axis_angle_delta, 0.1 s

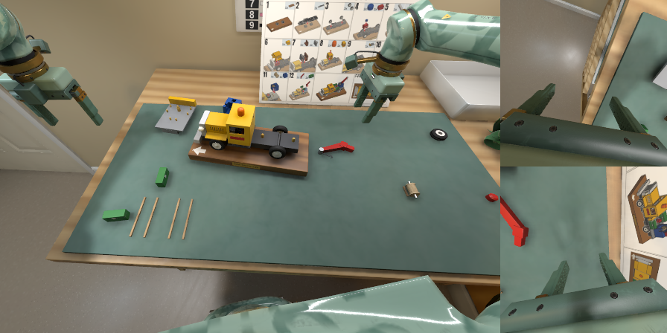R 567 -410 51, 0 0 -100, 99 -13 0, 57. L 614 345 93, 0 0 -100, -16 -99 0, 101. Base. Head -10 55. Camera 165 -13 435, 57 -10 -82, -17 -98 0

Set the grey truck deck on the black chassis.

right position: 0.0 0.0 0.0
left position: 0.0 -0.1 -1.0; rotation: 0.16 -0.84 0.52 0.3
base: 0.0 0.0 0.0
